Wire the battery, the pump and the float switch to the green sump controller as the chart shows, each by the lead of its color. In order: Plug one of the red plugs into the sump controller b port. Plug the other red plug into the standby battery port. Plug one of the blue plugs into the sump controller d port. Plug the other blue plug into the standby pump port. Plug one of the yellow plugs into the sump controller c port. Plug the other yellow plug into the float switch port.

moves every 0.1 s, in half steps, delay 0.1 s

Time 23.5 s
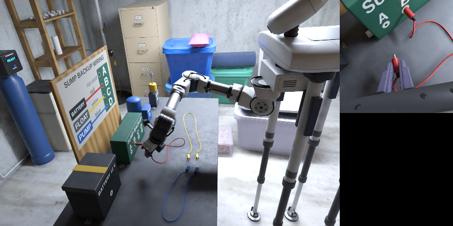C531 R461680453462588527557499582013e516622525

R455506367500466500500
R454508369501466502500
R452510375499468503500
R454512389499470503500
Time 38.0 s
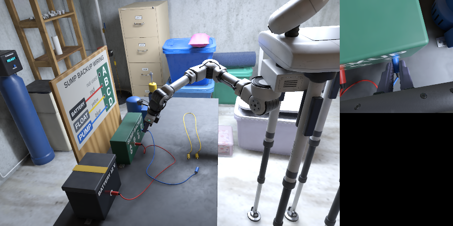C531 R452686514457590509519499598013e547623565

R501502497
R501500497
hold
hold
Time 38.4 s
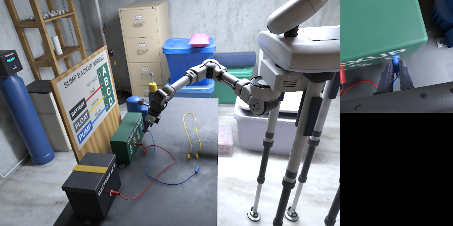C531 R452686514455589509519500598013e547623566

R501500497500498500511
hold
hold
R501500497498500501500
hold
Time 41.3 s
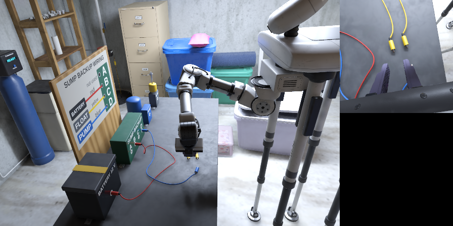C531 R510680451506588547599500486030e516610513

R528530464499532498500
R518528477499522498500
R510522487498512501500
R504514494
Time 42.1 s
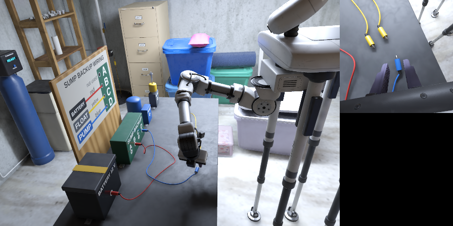C531 R515687445517588544593500464030e513615507

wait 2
R501508502
R503516501
R503528501
R502534499
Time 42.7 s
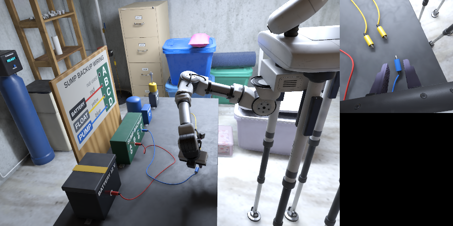C531 R516689445517588544593500464030e512616507

R503534501
R501530502
R500520500
R499512498
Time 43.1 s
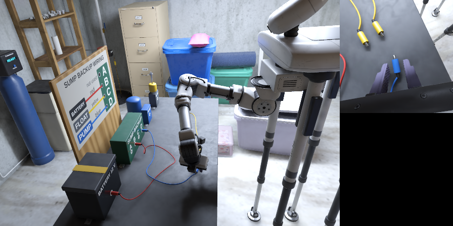C531 R516695445517588544593500464030e511619506

R500506500
hold
hold
R500500500500502500470
hold
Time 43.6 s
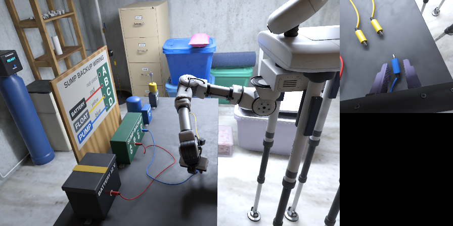C531 R516696445517588544593500464030e511620506

hold
hold
hold
hold
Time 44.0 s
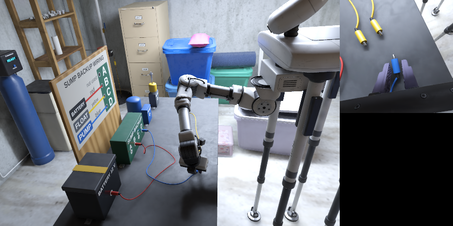C531 R516696445517588544593500464016e511620506

hold
hold
R499488503
R499474507
R491456524
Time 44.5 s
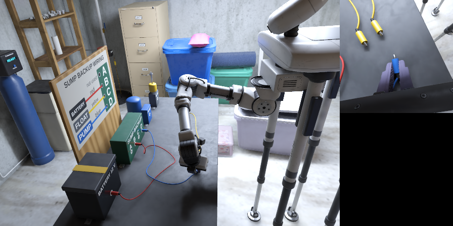C531 R516695445517588544593500464013e511620506

R485444546500496500500
R475442578500486500500
R468450601500474500500
R462464614500464500500
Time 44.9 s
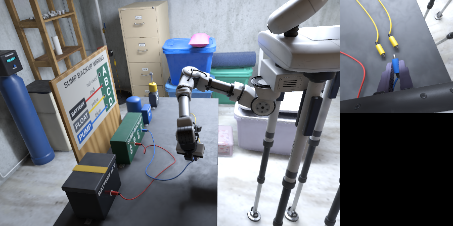C531 R512685456514588545595500469013e515614515

R462476614502456499500
R462484613502452499500
R463488610502450499500
R464492607500448500500
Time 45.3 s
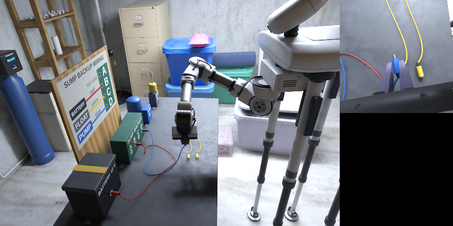C531 R504680479501588547600500499013e524609534

R463496605501448502500
R462498604501448502500
R464498603502446499500
R464500603502446499500
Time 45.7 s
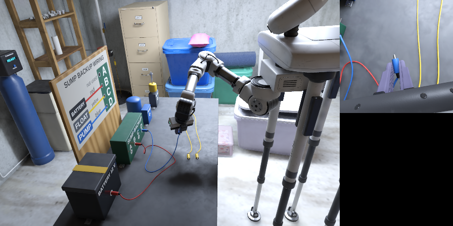C531 R497680500484588544594500534013e539607553

R463502601500446500500e597538584
R460504600500446500500e597562582
R460506598500446500500e598558571
R459506596501446502500e597538554
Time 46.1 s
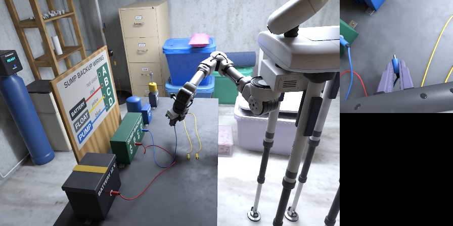C531 R489680519470589535575500566013e558614569

R459508596501446502500e593532543
R456510595502446499500e580536535
R455512592502448499500e563536525
R454514581500454500500
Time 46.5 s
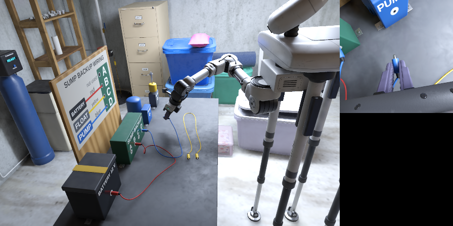C531 R480682538459589521546500589013e575621579

R458514568501462502500
R459514552501470502500
R463514540500478500500
R471512523500488500500
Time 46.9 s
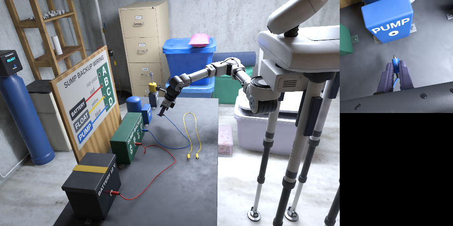C531 R471685551454588510523501597013e581628581

R479510511500494500500
hold
hold
hold
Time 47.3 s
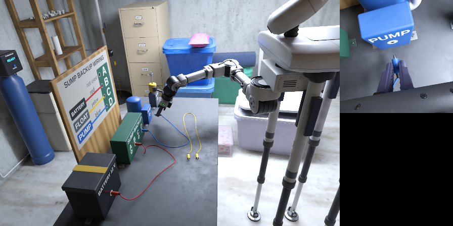C531 R468686553454588508518501598013e579630581

R500500500
hold
R496500502
R493498503
R485498505
R480500504
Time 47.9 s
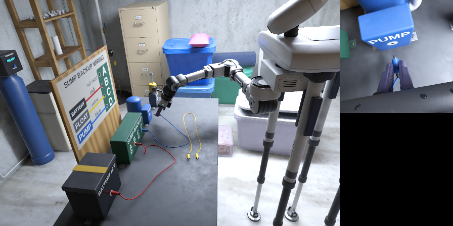C531 R467686554454589508519501598013e579630581

R479500502
R482500503
R484500503
R486502504
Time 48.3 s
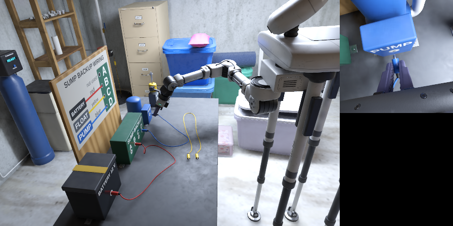C531 R463686554454589508519501598013e575630580

R486500504
R486500504
R486500502
R483500501
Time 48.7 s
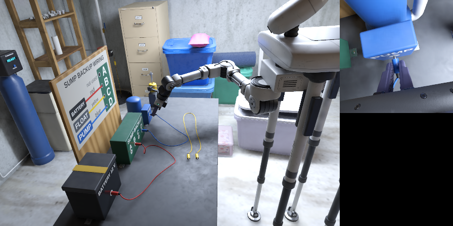C531 R460686555454589508519501598013e573630580

R479500502
R477502503
R481502502
hold
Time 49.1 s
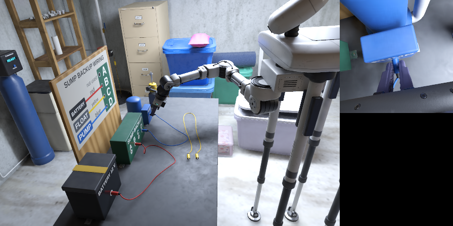C531 R459686556456589508519500598013e571630579

R489502500
R499502498
R503502497
R503500497
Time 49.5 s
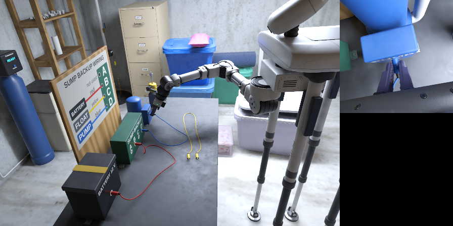C531 R459686556454589508519500598013e571630579

R503500497
hold
hold
R503500497500498500512
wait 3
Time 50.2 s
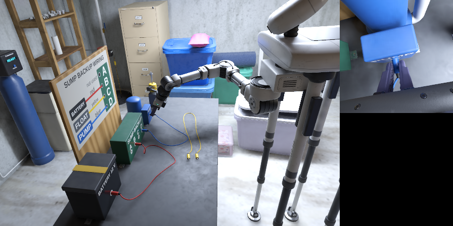C531 R459686556454588509518500598013e572630579

hold
hold
R502494499500500500506
R506484498
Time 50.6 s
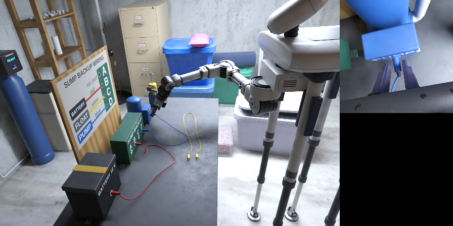C531 R460686555454588508518500598025e572630579

R515464494
R526440489
R539426474501492506500
R554428453502480519500e571490513
